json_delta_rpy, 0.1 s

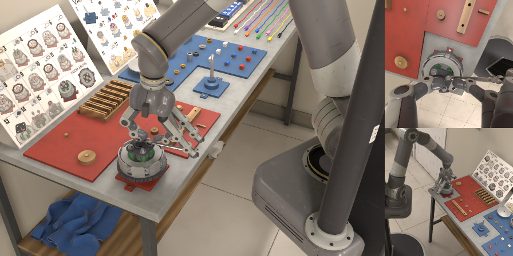R 442 260 116, 6 6 -100, -73 -68 -8, 14, tips 0 -20 158, 30 125 157, 0 18 160, -30 123 159. Base. Camera -366 689 862, 65 -45 -61, -57 -82 1

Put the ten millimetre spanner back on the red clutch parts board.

{"arm": {"position": {"x": 0.3, "y": -0.1, "z": -1.0}, "rotation": {"roll": -0.4, "pitch": -0.1, "yaw": -0.3}}}
